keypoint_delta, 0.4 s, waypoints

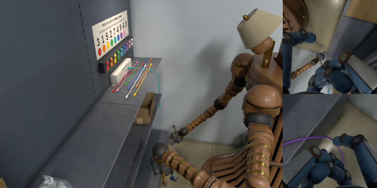R 249 1507 1696, -32 81 48, 84 48 -25, 0, tips 0 26 137, 22 0 179, 0 -24 95, -22 0 179. L 82 972 839, 9 92 38, -69 33 -64, 0, tips 0 -27 137, 54 0 179, 0 22 92, -55 0 179. Base. Camera 1641, -2 48 88, 100 5 0

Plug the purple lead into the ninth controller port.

R485532519502497505503496506t500508485i500500500m500500511r500500500 L500501500t500493485i500500500m499499509r500500500 B500500500
